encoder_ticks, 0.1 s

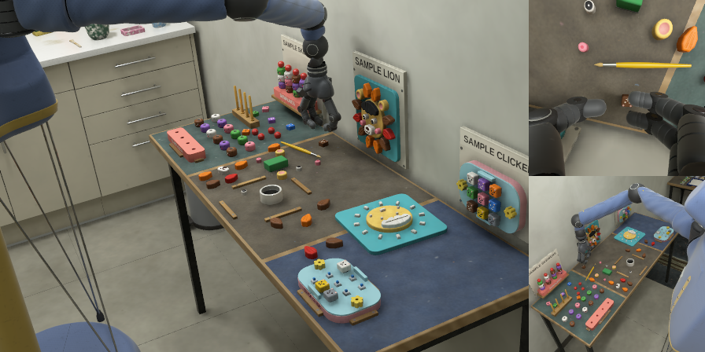R joints 87 50 -109 76 -69 3 35, 835 -513 876, -1 0 -100, 14 99 0, 28, tips 0 -26 159, 15 24 161, -15 24 161. Torso joints 818. Base. Camera -620 -1881 1735, 59 67 -45, 71 -70 -11
3041,2618,803,2915,1264,2086,2444,28,0,-26,159,15,24,161,-15,24,161,818,0,0,2048

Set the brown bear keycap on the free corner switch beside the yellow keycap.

3034,2591,805,2882,1270,2091,2472,28,0,-26,159,15,25,160,-15,25,160,818,0,0,2048
